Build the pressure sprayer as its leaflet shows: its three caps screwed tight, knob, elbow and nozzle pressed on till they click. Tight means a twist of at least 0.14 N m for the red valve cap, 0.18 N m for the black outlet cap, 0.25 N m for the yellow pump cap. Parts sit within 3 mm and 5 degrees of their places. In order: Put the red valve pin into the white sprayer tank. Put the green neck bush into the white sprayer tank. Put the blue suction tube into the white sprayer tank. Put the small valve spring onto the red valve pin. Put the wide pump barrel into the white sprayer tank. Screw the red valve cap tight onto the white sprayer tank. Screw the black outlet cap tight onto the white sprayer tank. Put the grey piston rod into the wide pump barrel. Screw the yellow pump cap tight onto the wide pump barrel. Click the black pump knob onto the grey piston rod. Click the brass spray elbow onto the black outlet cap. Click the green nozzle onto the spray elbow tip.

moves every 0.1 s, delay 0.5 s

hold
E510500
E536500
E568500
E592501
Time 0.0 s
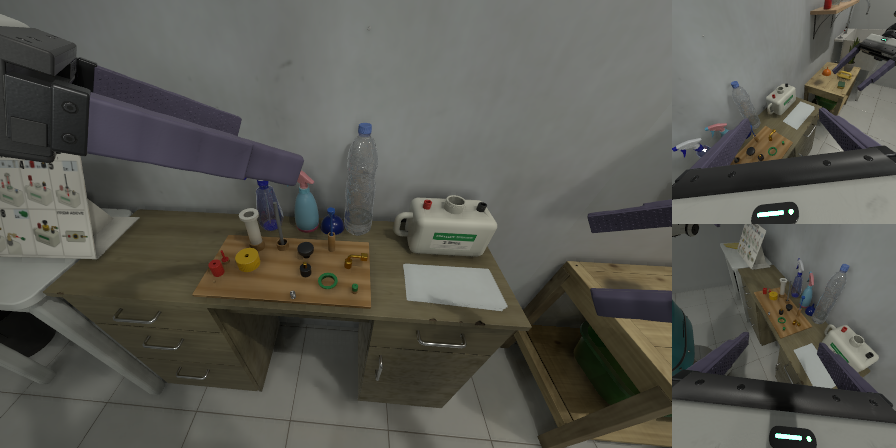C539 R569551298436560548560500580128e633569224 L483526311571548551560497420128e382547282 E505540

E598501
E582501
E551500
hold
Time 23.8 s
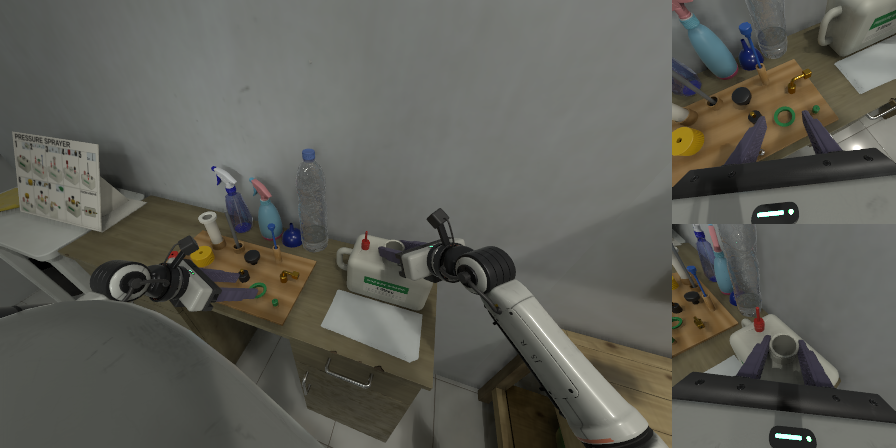C539 R535614363469559575592500538049e581589243 L443634348541575551578500438067e397594241 E536540

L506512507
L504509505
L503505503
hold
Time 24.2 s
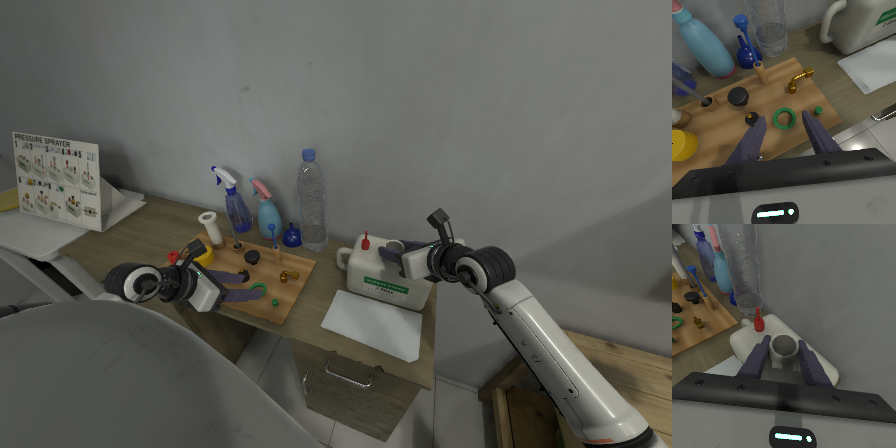C539 R535614363469559575592500538049e581589243 L446639351541575551578500438067e399597245 E536540

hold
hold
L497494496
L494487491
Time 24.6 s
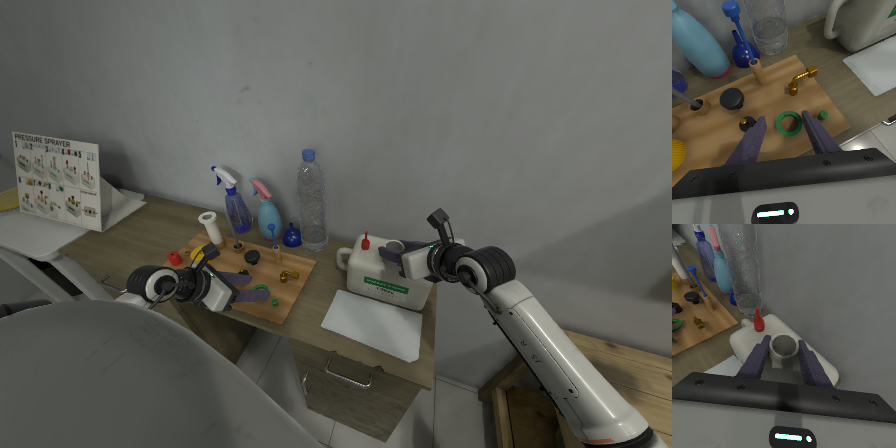C539 R535614363469559575592500538049e581589243 L448644354541575551578500438067e401599247 E536540

L491481488500499500500
L492479486500497500500
L496483487500493500500
L500489489500489500500
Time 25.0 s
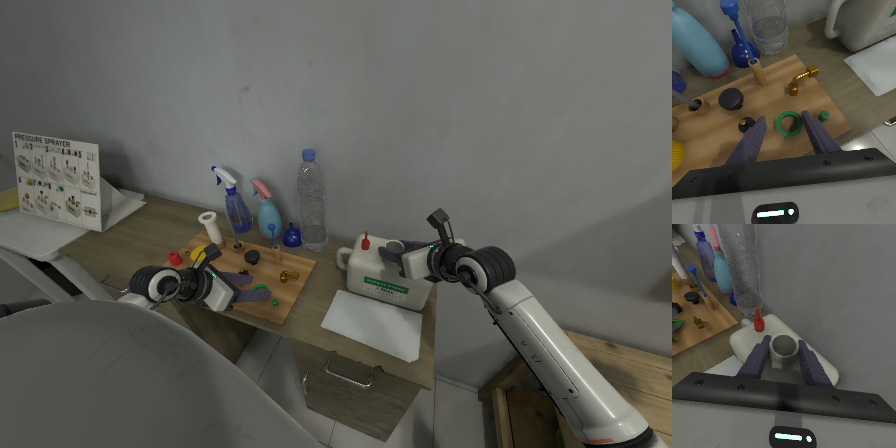C540 R535614363469559575592500538049e581589243 L448643353541575551578500438067e400599246 E536540

L502493493500491500500
L502496496500495500500
L501499499500498500500
L500500500500499500500
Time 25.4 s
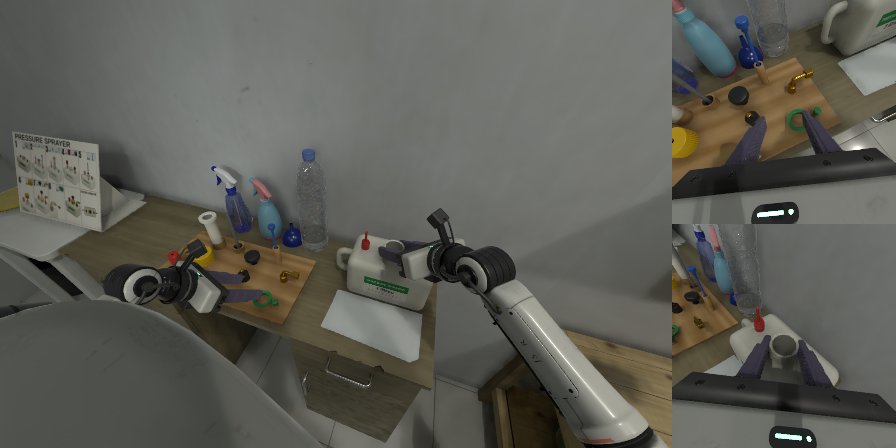C539 R535614363469559575592500538049e581589243 L445636348539576553580500441067e399596242 E536540

hold
hold
L501500499500507500500
L501500499500516500500
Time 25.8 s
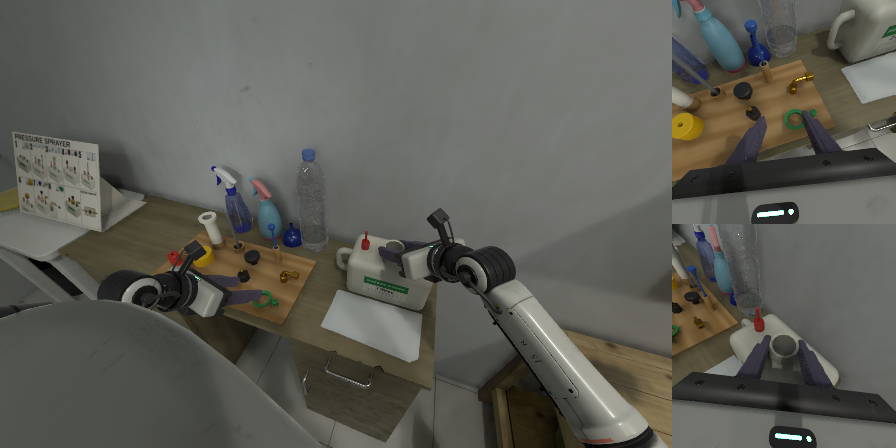C539 R535614363469559575592500538049e581589243 L445633346532575557587500450067e403598236 E536540

L500501499499525500500e470480521
L500501498499533500500
L500500497500537500500e472480538
L501500497500536500500
L508509500500524500500
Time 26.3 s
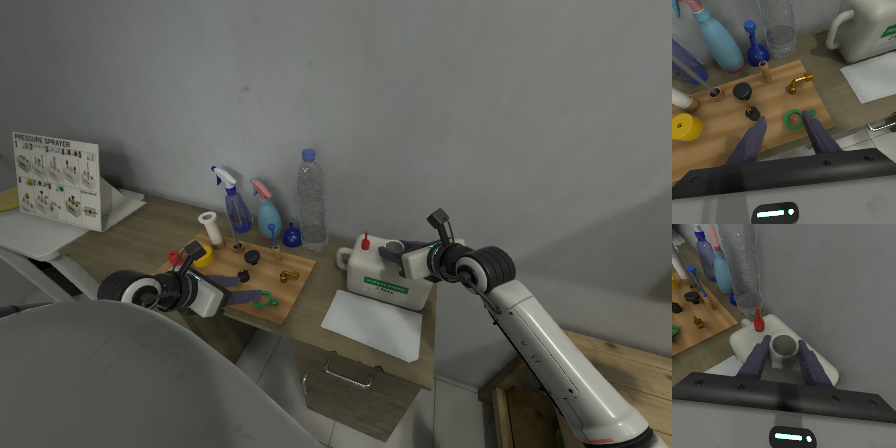C539 R535614363469559575592500538049e581589243 L445633345535575556585500447067e402597237 E536540

L515519503500510500500
L517521504
L515519504
L510514503
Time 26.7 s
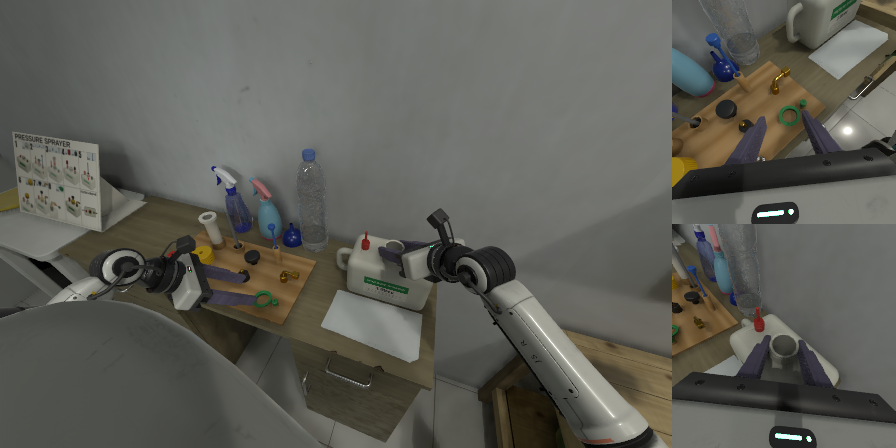C539 R535614363469559575592500539049e581589243 L445634344558576530546500411067e387586254 E536540

L506508502
hold
hold
hold
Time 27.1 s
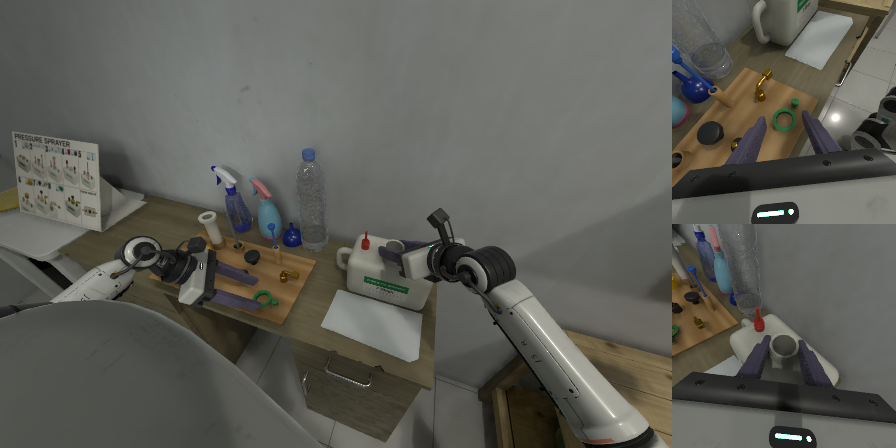C539 R535614363469559575592500538049e581589243 L451641346562576520531500405067e388588261 E536540

R500500500500500500512 L500500500500500500460
L500500500500500500460
L500500500500500500460
hold
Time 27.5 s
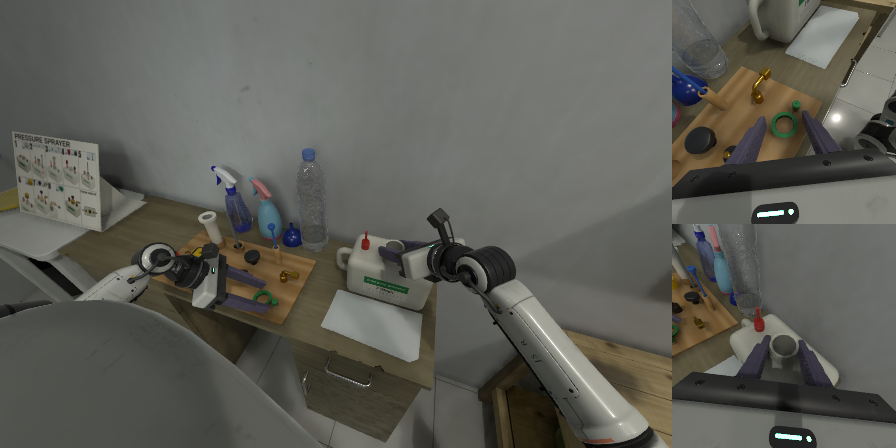C539 R535614363469559575592500538049e581589243 L454644346562576520531500405067e389589261 E536540

L500500500500500500460
L500500500500500500490
R501498497 L501495500500500500490
R504493490 L502485500500500500490
R507488484 L512475500500498500500
R508485480 L530468500500496500500
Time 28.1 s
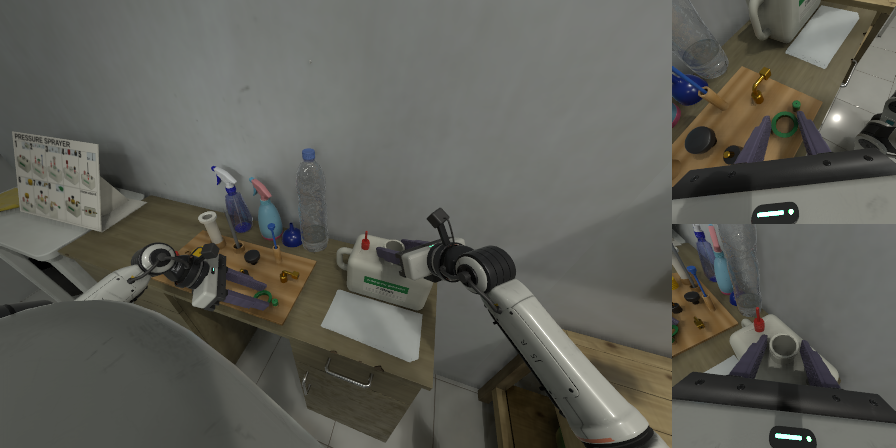C539 R535614363469559575592500538061e581589243 L454644346562576520531500405049e389589261 E536540

R510484478501500501500 L543466501500494500500e503503516
R513484477502499501500 L550467502500493500500e507506524
R515490481505499503500 L552468502500492499500
R518500487510498505500 L553469503500492499500
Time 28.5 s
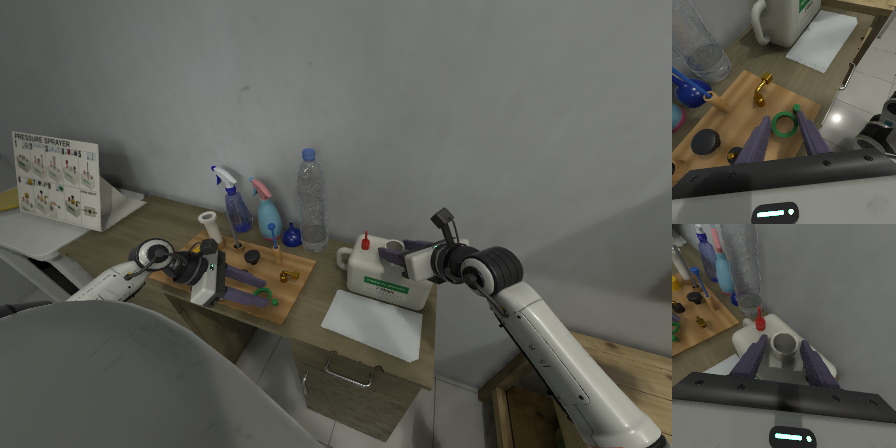C539 R537611359469559575592500538061e584589240 L456638346561576521533500406049e388588262 E536540

R521507492514497506500 L553470504500492499500
R521508494516498507500 L554470505500492499500
R520508494515498507500 L552472507500492499500
R519508494513498506500e508503476 L549474508500493499500
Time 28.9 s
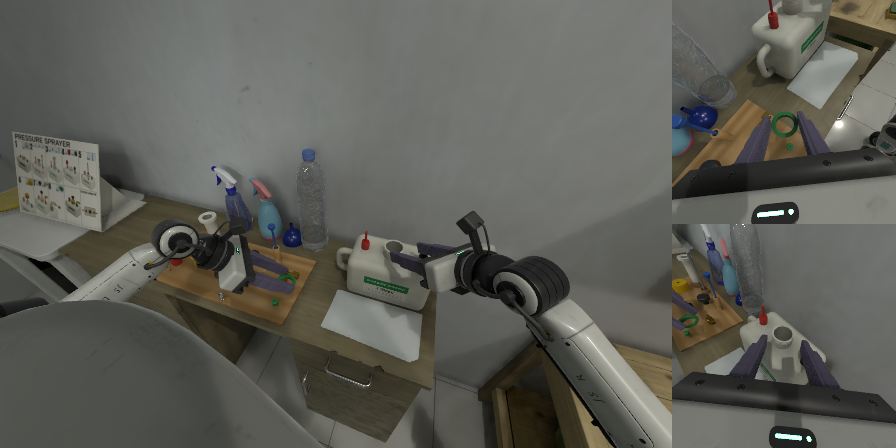C539 R543605350467555577592500539061e591591231 L477624347558576528543500410049e390590273 E536540

R518507495512499505500e504504482 L549477509499493499500
R514505496509499504500 L552478512499493499500e562503542
R510504498506500503500 L554478516500492499500e566498537
R505501500e497503497 L554481519500492499500
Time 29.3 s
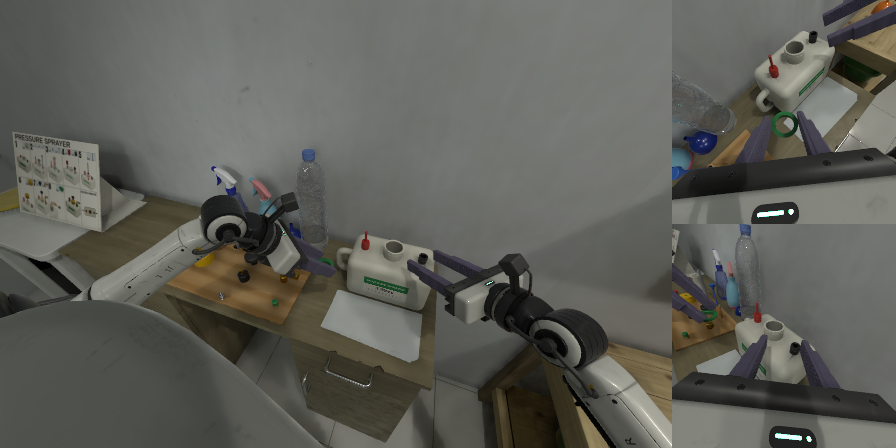C539 R550608347461536585591500542061e595596219 L498612349555576534552501415049e398591291 E536540

Re500499499 L548489519500493500500
L531505514501496500500
L514517507
L504517503
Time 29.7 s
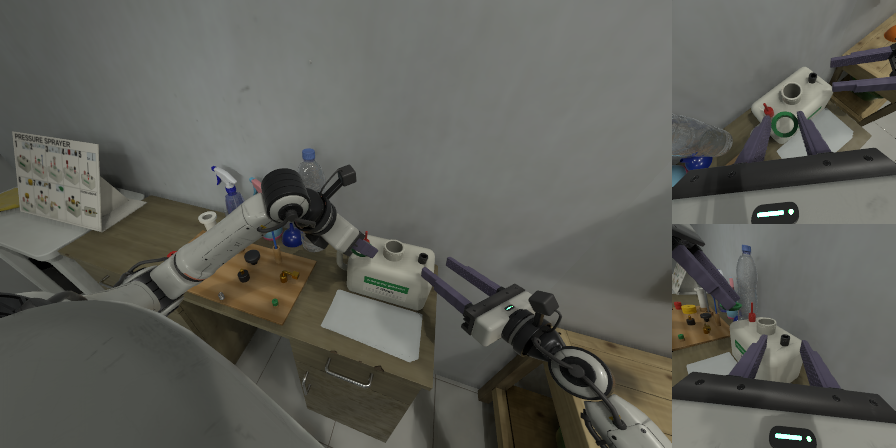C539 R558610345457519588590500543061e597597211 L520602355551576540562500422049e421592312 E536540

L501511501500500499500
hold
hold
hold
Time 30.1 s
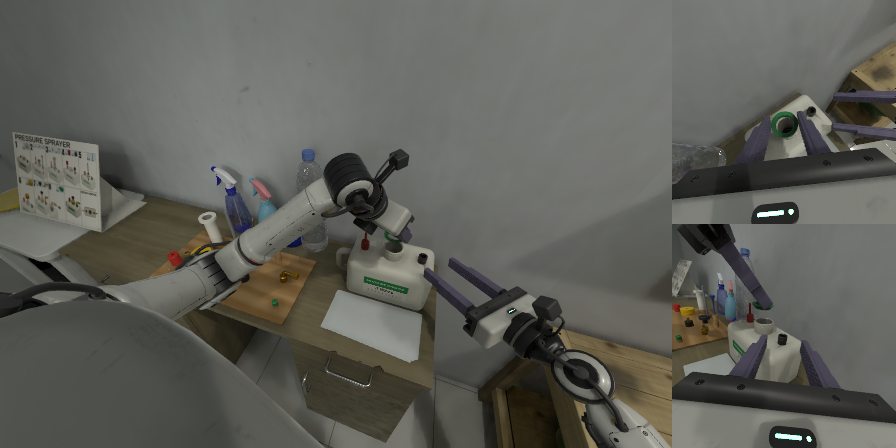C539 R558611345458518589590500543061e596598210 L538602362547576545569500427049e445592320 E536540

L500503500
L500506500499500500500
L500509500
L499510500
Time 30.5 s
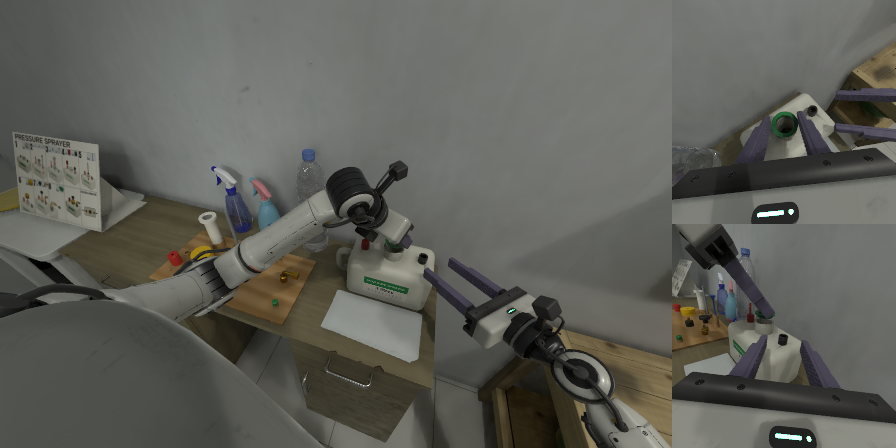C539 R558611345457518589590500543061e596598210 L538604362547576545569500427049e444593318 E536540

L499507500
hold
hold
R500500500501500500460 L500501500500500500514
R500500500501500500460
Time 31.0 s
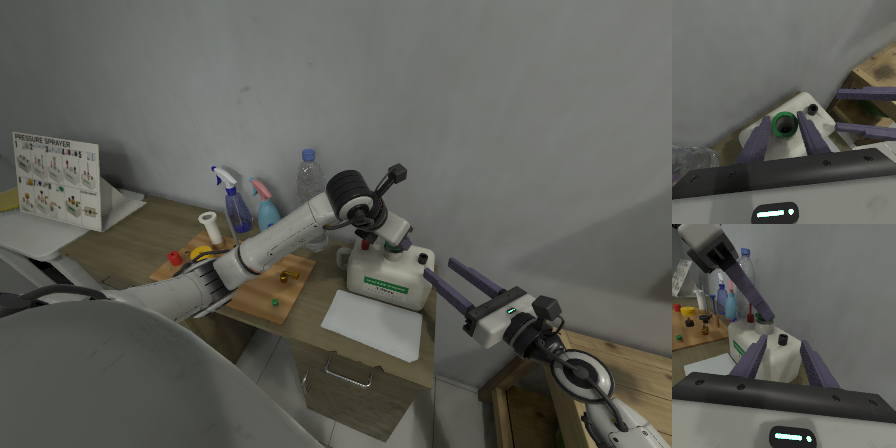C539 R558611345457518589590500543061e596598210 L538607362547576544569499427049e443594317 E536540

R500500500500500500460
hold
R500500500500500500460
hold
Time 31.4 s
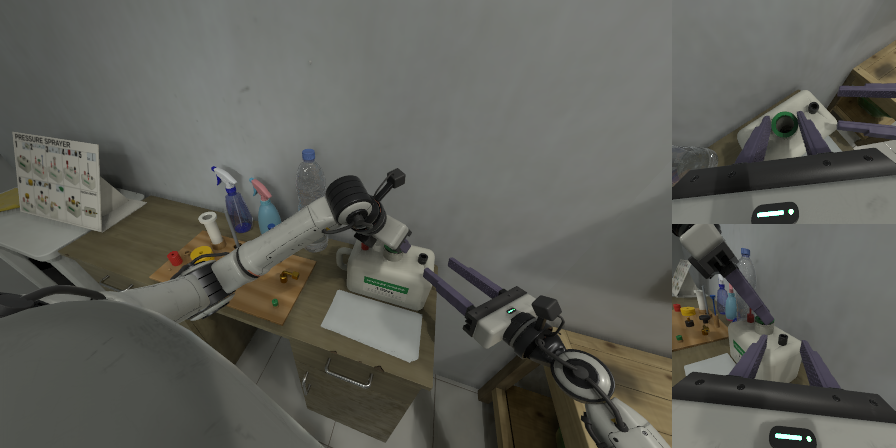C539 R558611345457518589590500543061e596598210 L538608362547576544569499427049e442594317 E536540

hold
hold
hold
hold
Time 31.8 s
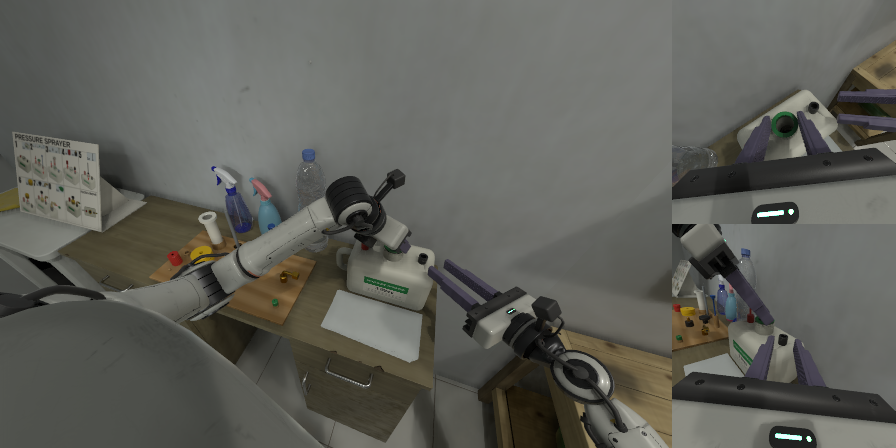C539 R558611345457517589590500543021e596598210 L538609362547576544569499427049e442594317 E536540

L497495497
L492486493
L483479490499499501500
L471475489496498504500e489485512
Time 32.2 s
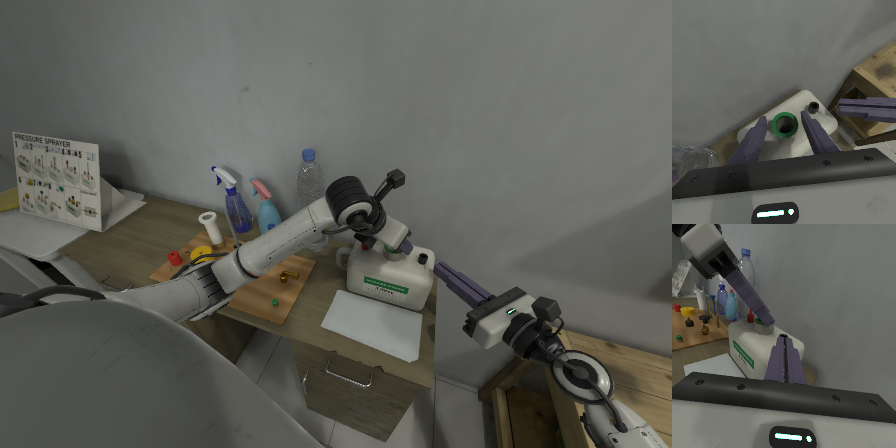C539 R558611345457517589590500543003e596598210 L538609362547576544569499427063e442594317 E536540

L457481494493496507500e474471520
L443495504489493510500e463466517
L434504511489491510500e454466508
L432505513492490508500e449471498
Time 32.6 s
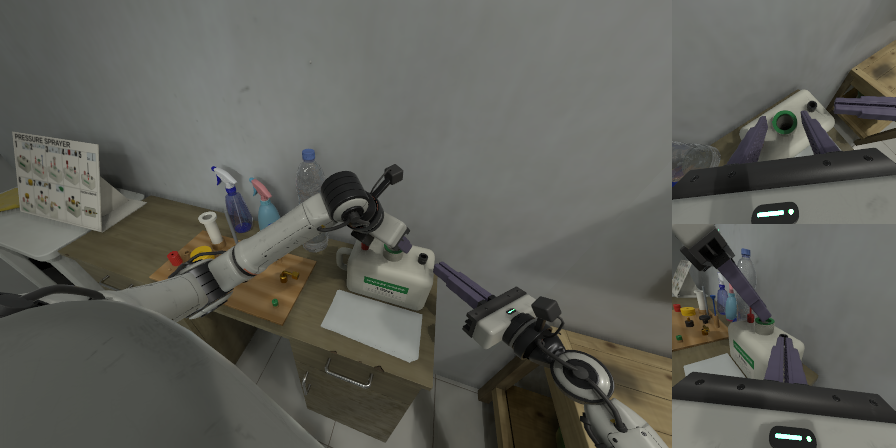C539 R558611345457517589590500543003e596599210 L534603359547577544569499428063e441593318 E536540

L434503514496490505500
L437503515499490502500e449482479
L444503514502491500500e449481473
L456502511505493498500e456480472
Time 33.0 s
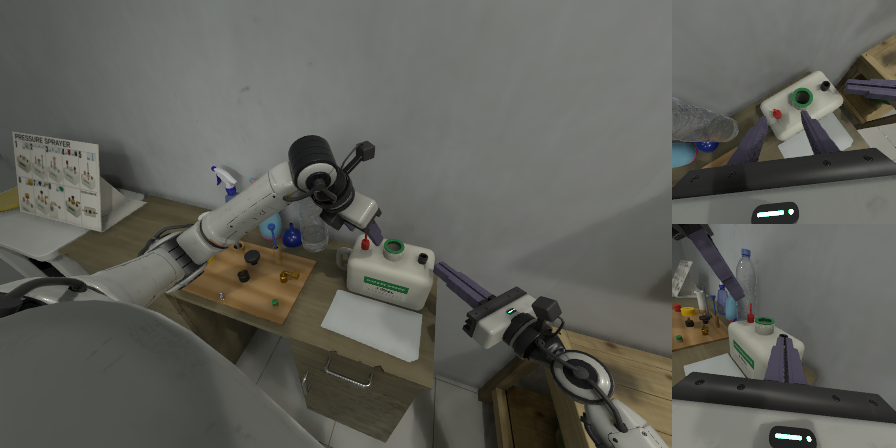C539 R558611345457517589590500543003e596598210 L510599360533587537576499435063e425580324 E536540

L466500509506495498500e470496472
L469500509506496498500e486521470
L463500512508494496500e492538460
L455501514511492494500e494544447
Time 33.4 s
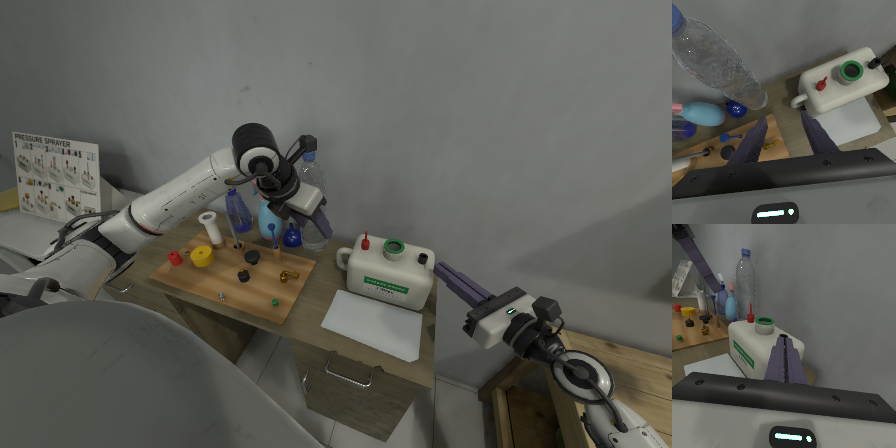C539 R558611345457517589590500543003e596598210 L483600366525588540585500447063e401570315 E536540

L457501513512493494500
L468500509509495496500
L482500505505496498500
L493501503
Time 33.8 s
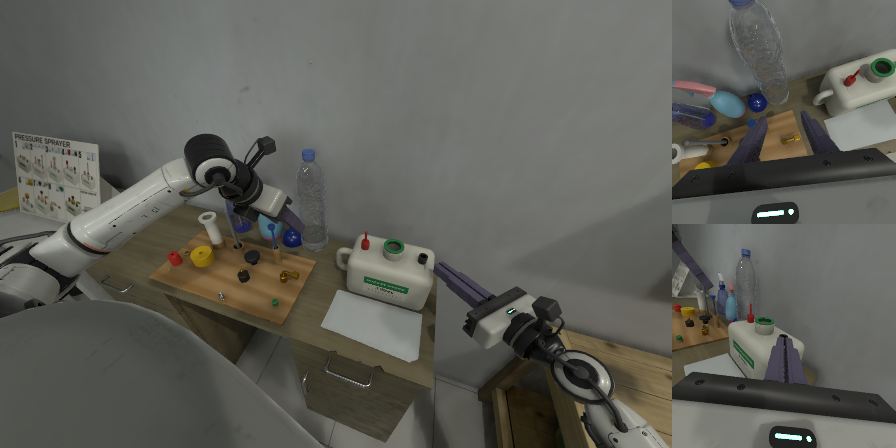C540 R558611345457517589590500543003e596598210 L468600370526582551588500453063e392577300 E536540

L498501501
hold
L500500500501500500477
L502504502
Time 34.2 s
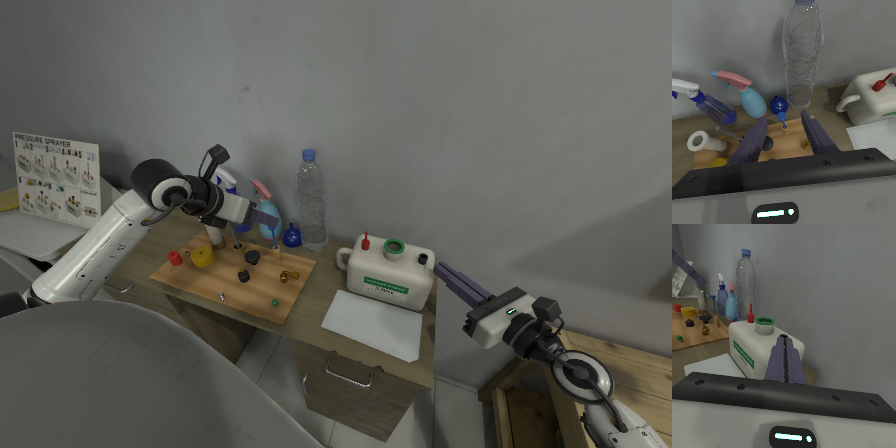C539 R558611345457517589590500543003e596599210 L454600374528573563592499460063e392588283 E536540

L503510506
L504514510
L506516512
L506517512
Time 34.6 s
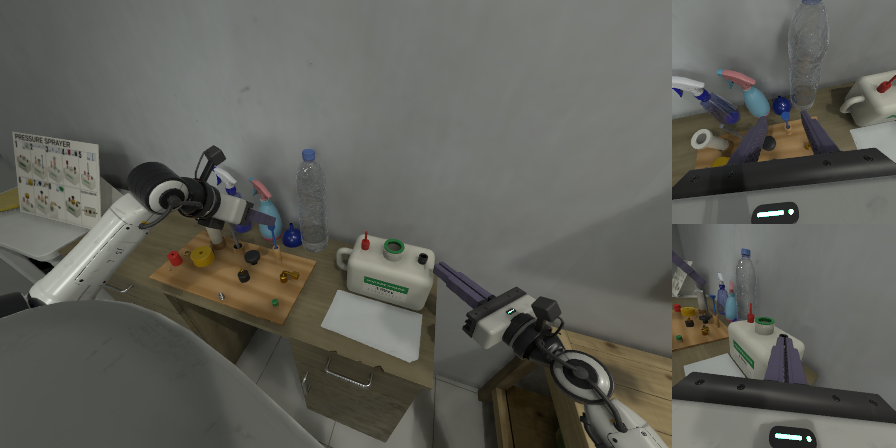C539 R558611345457517589590500543003e596598210 L453600374527572564592500461063e392589282 E536540

L505516511
L504512508
L502508505
L501504503
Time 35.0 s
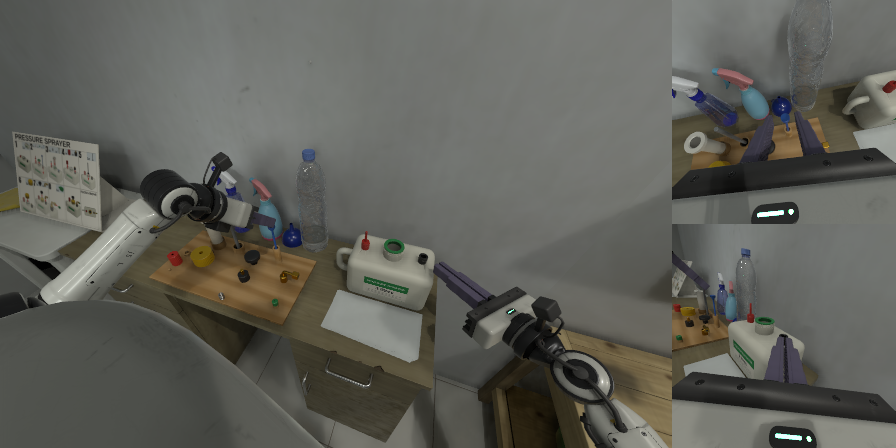C539 R558611345457517589590500543003e596598210 L455606378527572564592500461040e393590283 E536540

hold
hold
L500499500500500500460
hold
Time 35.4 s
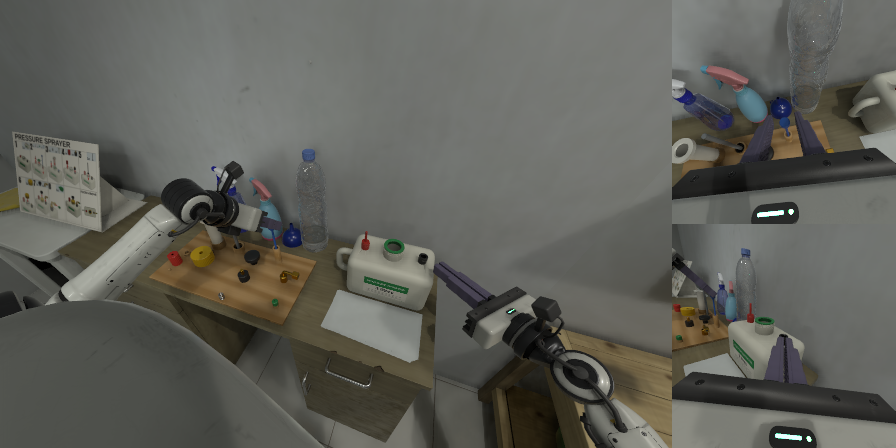C539 R558611345457517589590500543003e596598210 L456611382527572564592500461040e395591284 E536540

L500500500
hold
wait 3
L500494500
L500484500
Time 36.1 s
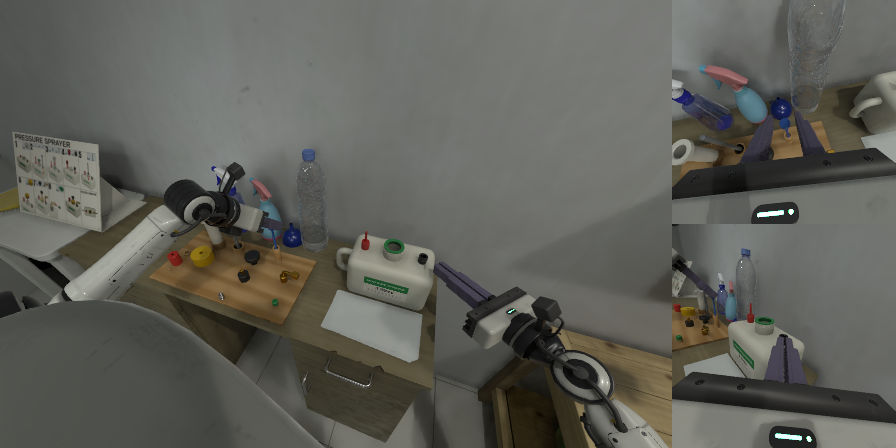C539 R558611345457517589590500543003e596598210 L457611383527572564592500461025e395591285 E536540

L500476500
L500471500
L500468500
L501468499
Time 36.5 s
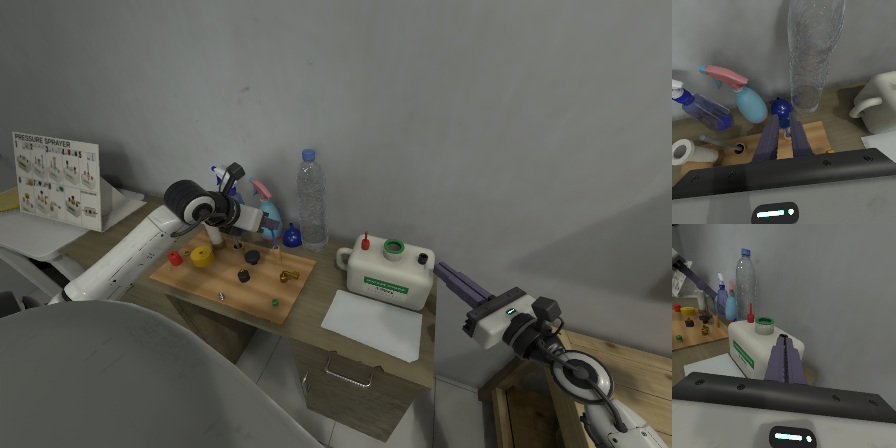C539 R558611345457517589590500543003e596598210 L457610382527572564592500461019e395590285 E536540

L511471495498502498500
L526476488495504496500
L538481483494505494500
L546484480493506493500
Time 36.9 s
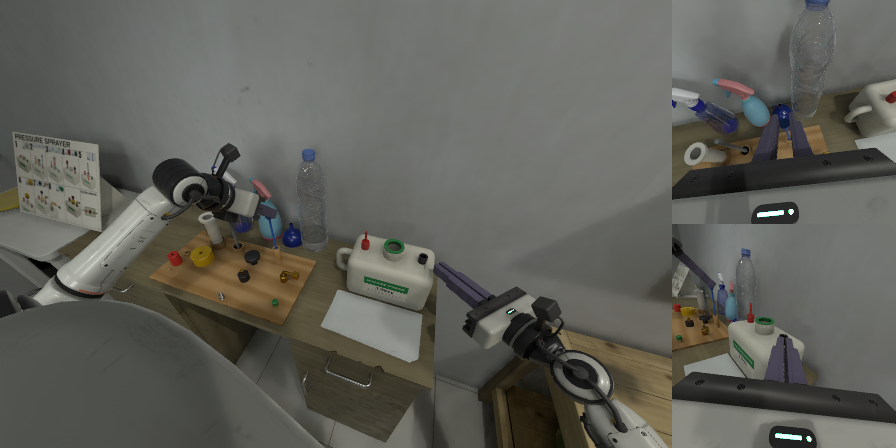C539 R558611345457517589590500543003e596598210 L457598382527572564592500461019e394586291 E536540

L549486479493508493500
L549485481494508494500
L549484482496508495500
L548484484497508496500
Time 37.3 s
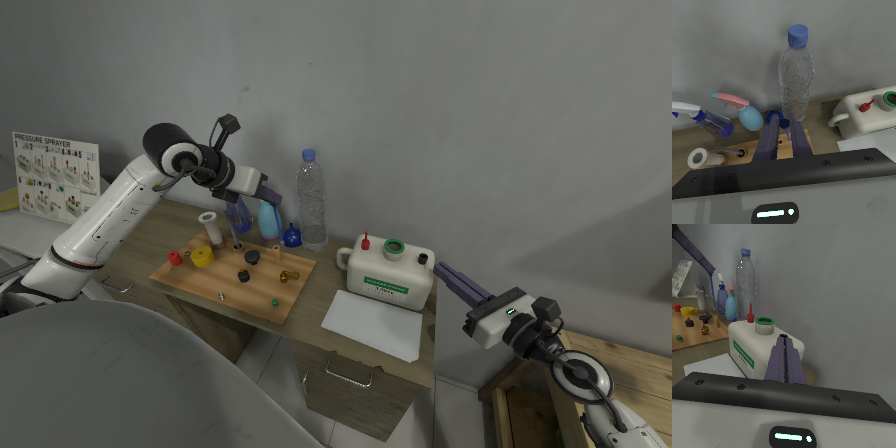C539 R558611345457517589590500543003e596598210 L467587378534574559590493457019e394579301 E536540

L548484486498509497500
L550484487499509498500
L551484487500509499500
L550484488502509500500
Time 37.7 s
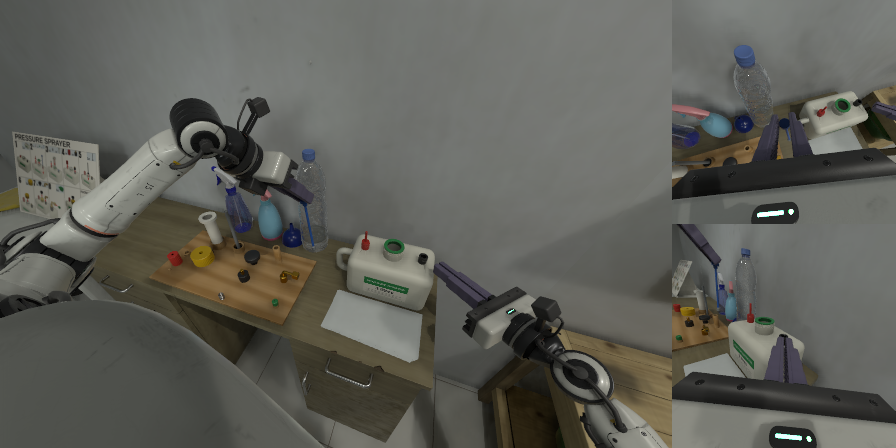C539 R558611345457517589590500543003e596598210 L486581370544575549585483450019e397571310 E536540

L550485489503509501500
L550486490504509502500
L550488491506508503500
L550491492508508503500
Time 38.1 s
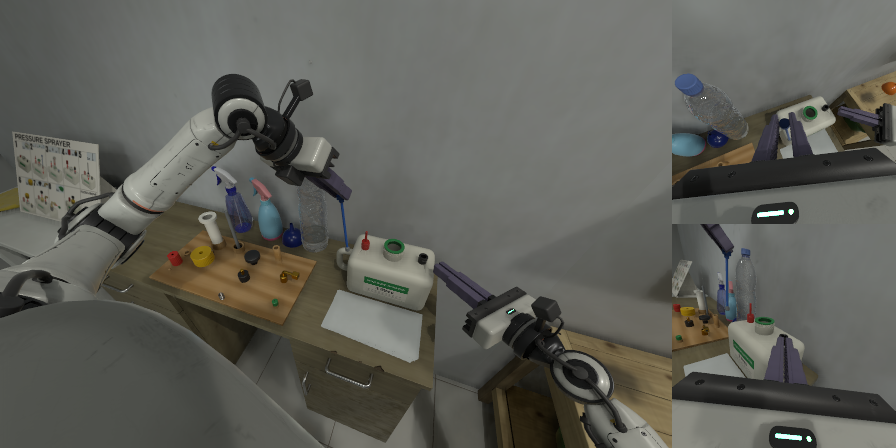C539 R558611345457517589590500543003e596598210 L510573363552575540576479439019e416568326 E536540

L550494492509507502500e546496504
L551497492509507502500
L541505494508506502500
L522516497505503500500
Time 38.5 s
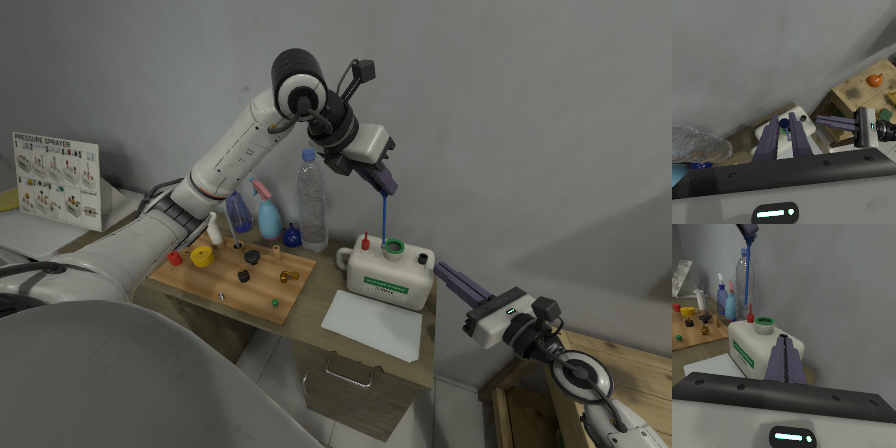C539 R558611345457517589590500543003e596598210 L532567359554575537568486428019e439566334 E536540

L507520499502501499500
L501515500
L500509500
hold
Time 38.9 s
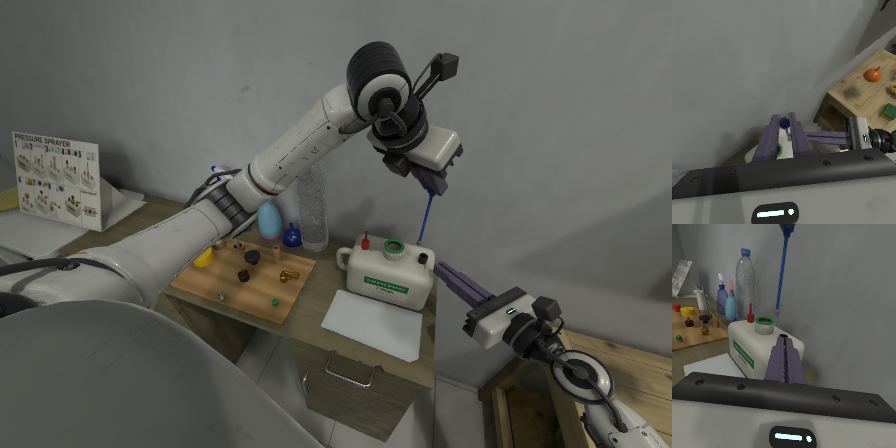C539 R558611345457517589590500543003e596598210 L551566356555573540561498421019e455564335 E536540

hold
hold
L499503501
L499506501
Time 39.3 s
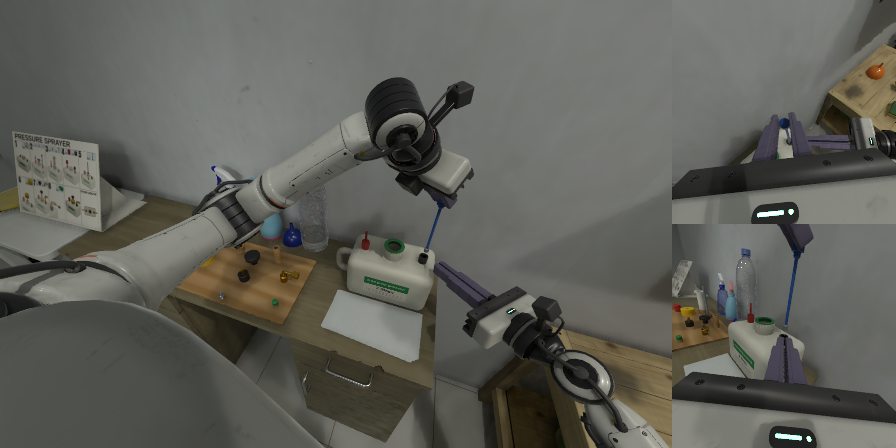C539 R558610345457517589590500543003e596598210 L555573356556572542560500420019e457567334 E536540

L499508501
L499509500
L500509500
L500509500
L500506500
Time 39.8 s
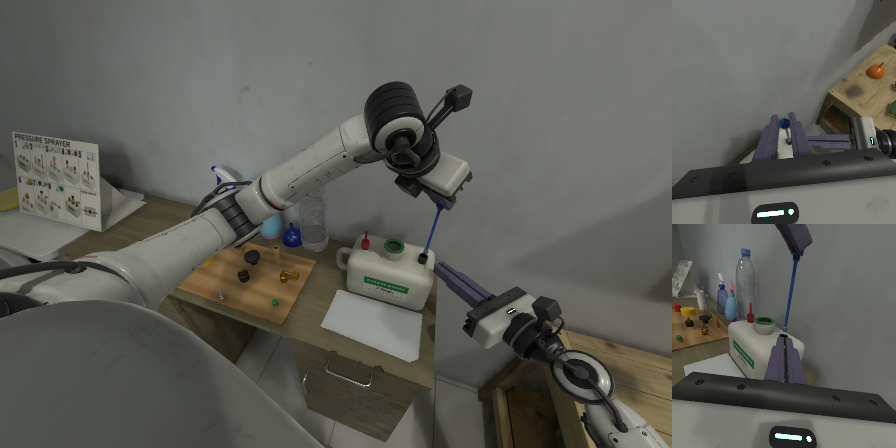C539 R558610345457517589590500543003e596598210 L555574356556572542560500420019e456568334 E536540

hold
hold
L500508500
L500518500
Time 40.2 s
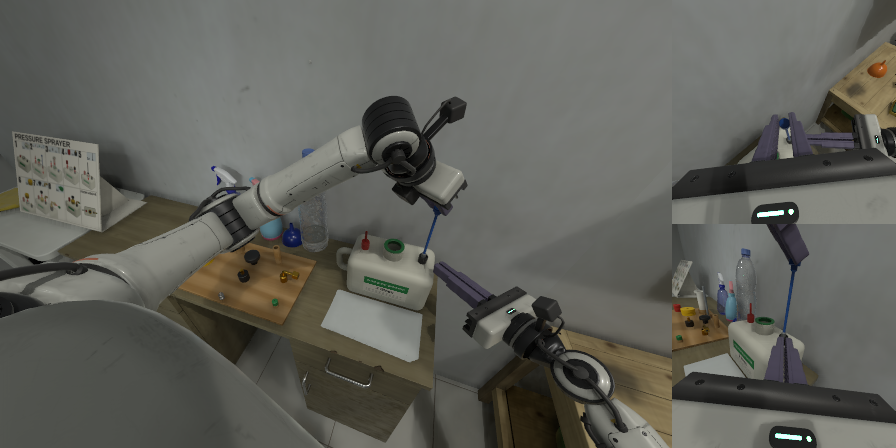C539 R558610345457517589590500543003e596598210 L555577356556572542560500420019e455570333 E536540

L500527500
L500533500
L500536500
L500537500
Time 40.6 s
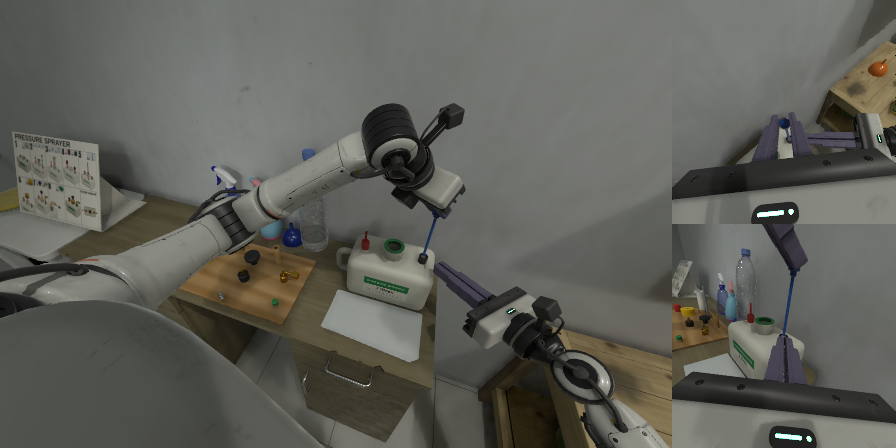C539 R558610345457517589590500543003e596598210 L555579356556572542560500420019e454571333 E536540

L500535500
L499532500
L499524500
L500516500
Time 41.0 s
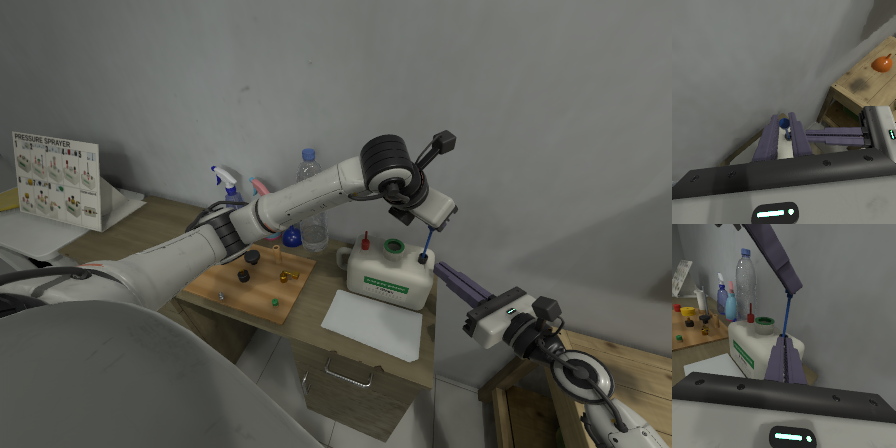C539 R558610345457517589590500543003e596598210 L555590356556572542560500420019e451576331 E536540

L500508499
hold
hold
hold
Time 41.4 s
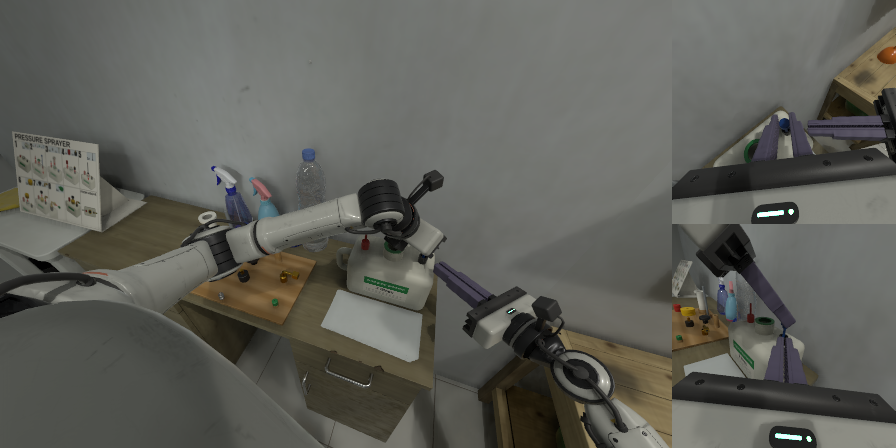C539 R558610345457517589590500543003e596598210 L555607356556572542560500420019e446583326 E536540

hold
L500499501
hold
hold
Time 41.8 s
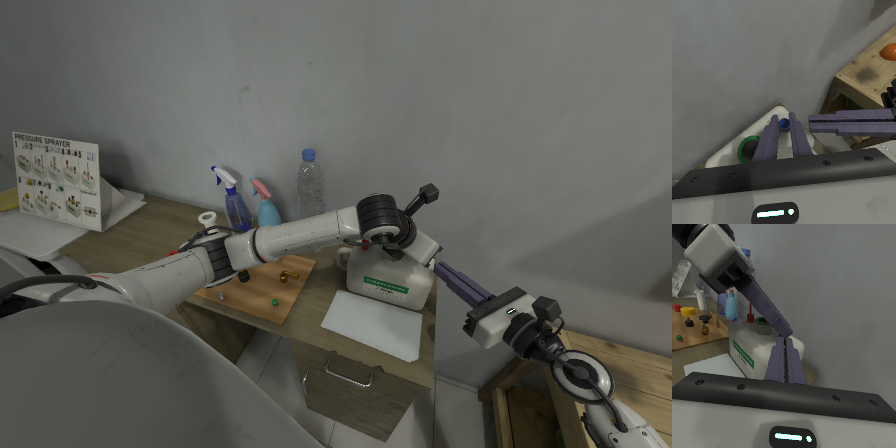C539 R558610345457517589590500543003e596598210 L555610356556572542560500420019e445584326 E536540

L500499500
hold
hold
L500500500500500500514
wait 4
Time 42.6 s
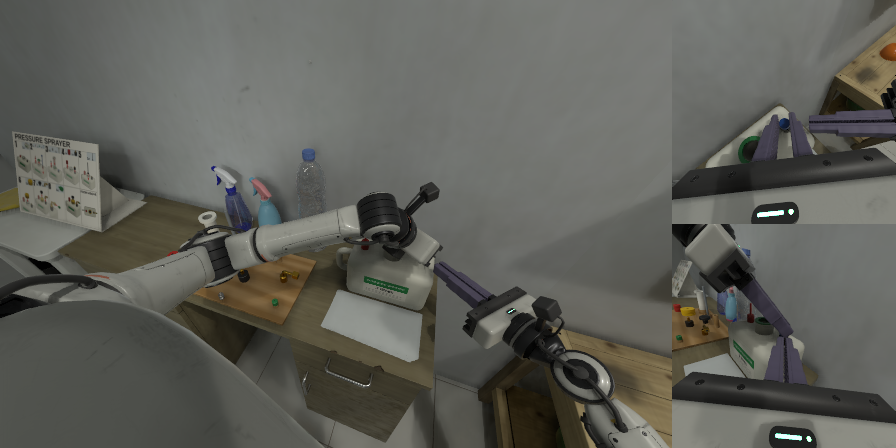C539 R558610345457517589590500543003e596598210 L555610356556572542560500420019e446584326 E536540

hold
L499499500
L495491496
L489482492499500500500
L481473487497499500500
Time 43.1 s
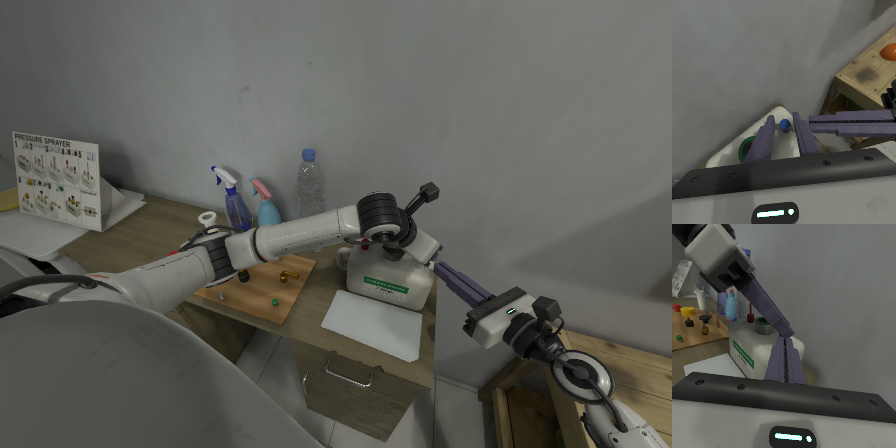C539 R558610345457517589590500543003e596598210 L555610356556572542560500420033e446584326 E536540

L473467482494498499500
L464467477486495498500
L455469475477492497500
L448476477474490495500
L444484481475489495500
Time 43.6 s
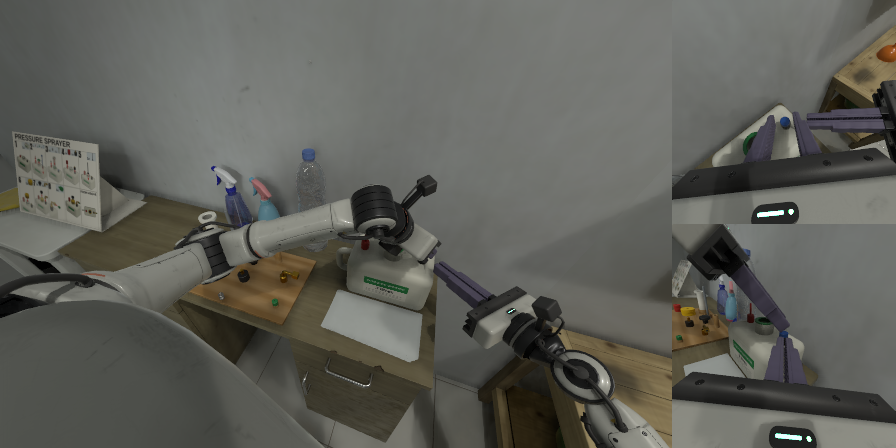C539 R558610345457517589590500543003e596598210 L551604353556572541560499420033e444583327 E536540

L445495488479490496500
L447504493484491496500e438488472
L454508497490493498500e440479470
L464510499495495499500e452475473
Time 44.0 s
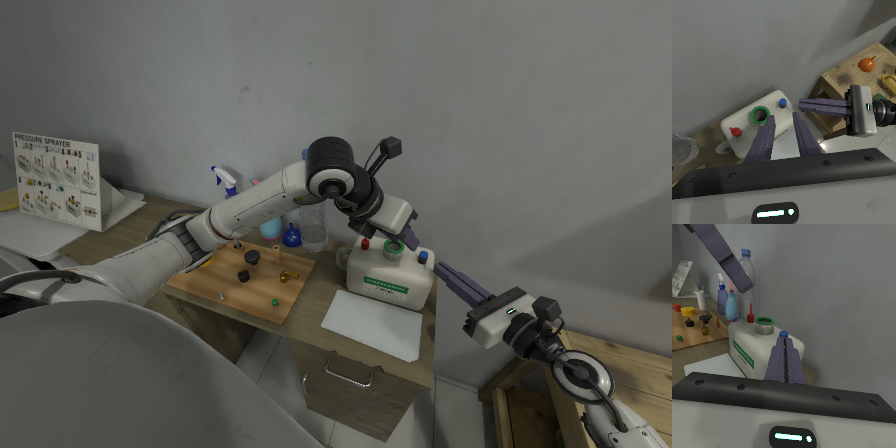C539 R558610345457517589590500543003e596598210 L531589342557578525568473432033e429576327 E536540

L470511500497496500500e467493473
L471511501498497500500e485519472
L464515503499496501500e494541463
L452524504501495502500e494546448
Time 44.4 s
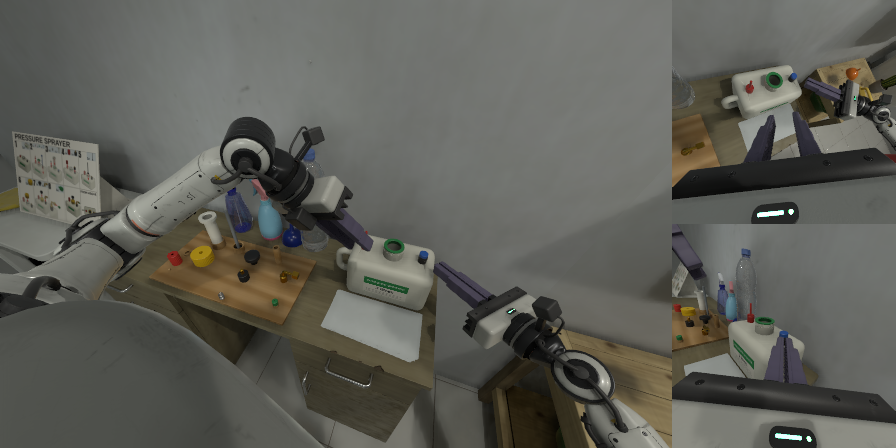C540 R558611345457517589590500543003e596598210 L508589338559579514573454450033e403570316 E536540

L444530504503494504500e492539439
L442532504506494505500e493528436
L442532504508495507500e495520436
L442533504509496508500e499513437
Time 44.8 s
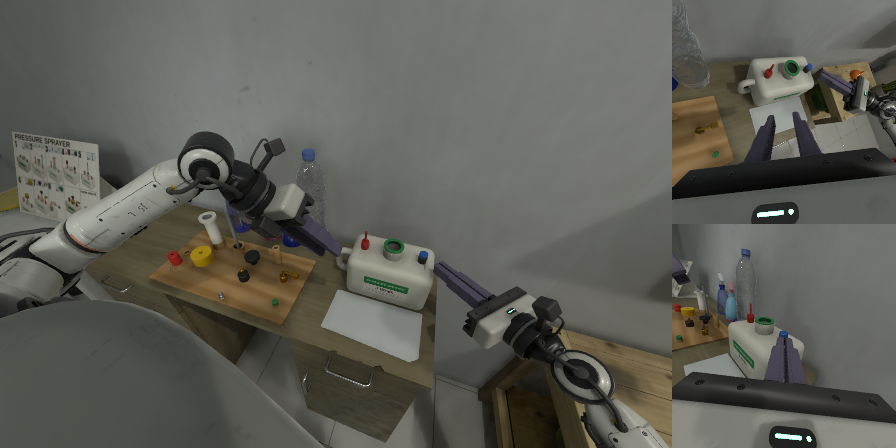C539 R558610345457517589590500543003e596598210 L496593339559579515575452455033e394571307 E536540

L442533504510496509500
L442533504511496509500e511509438
L443533502513496510500e518507439
L443532501513496511500e518501443
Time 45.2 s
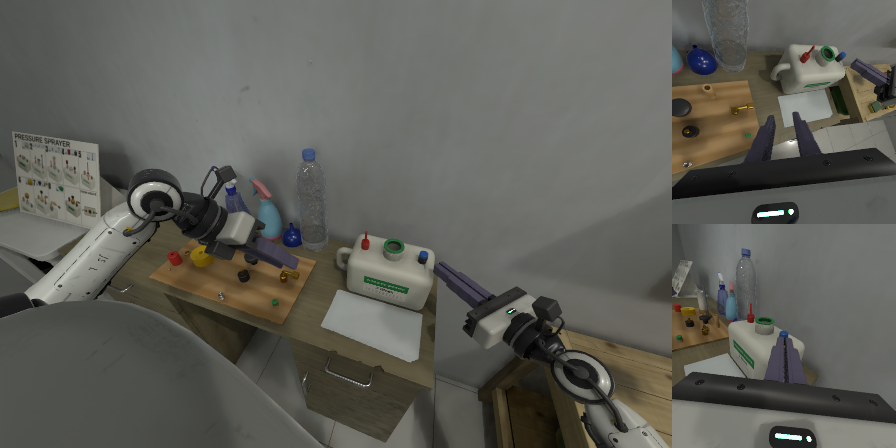C539 R558610345457517589590500543003e596598210 L469607340553581527582461458033e391590273 E536540

L447529501512496510500
R500500500 L455524501511497509500
L467518500508498507500
L480511500505498504500
